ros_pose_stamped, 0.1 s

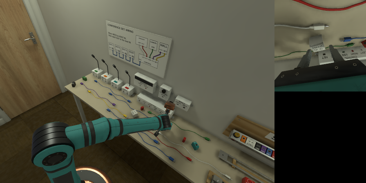R 754 -92 55, 53 22 -82, -38 92 0, 60. Base. Camera 180 -367 880, 53 54 -65, 74 -67 5
pose: {position: {x: 0.7536, y: -0.0916, z: 0.0546}, orientation: {x: -0.186, y: 0.935, z: 0.059, w: 0.298}}
gripper: {position: 0.0595}
base: {forward: 0.0000, left: 0.0000, turn_left: 0.000}

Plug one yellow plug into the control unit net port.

pose: {position: {x: 0.7343, y: -0.0602, z: 0.0724}, orientation: {x: -0.090, y: 0.945, z: 0.031, w: 0.314}}
